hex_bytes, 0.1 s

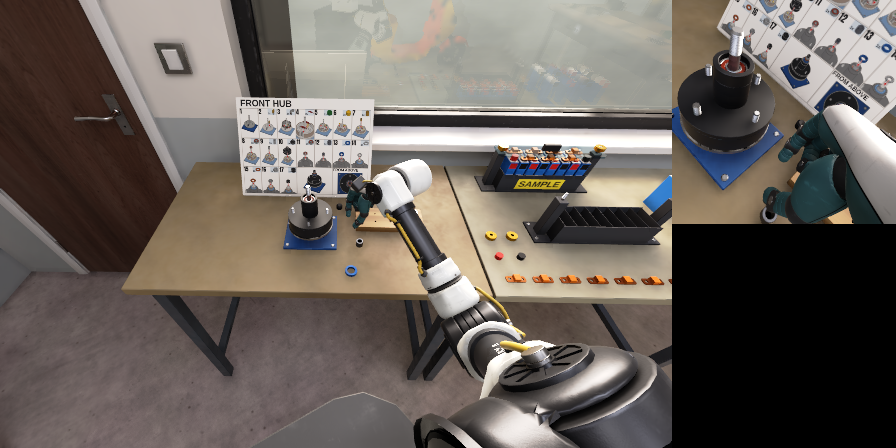R 45 557 546, -27 96 -12, -37 1 93, 17, tips 15 24 124, 15 69 125, 6 43 75, -10 40 66, -21 39 60. Base. Head -27 46. Camera 653, 0 73 68, 100 0 0

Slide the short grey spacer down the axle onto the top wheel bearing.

7727B38817F48047F9D37800800800800800800800800800800800800800800800800800800800800
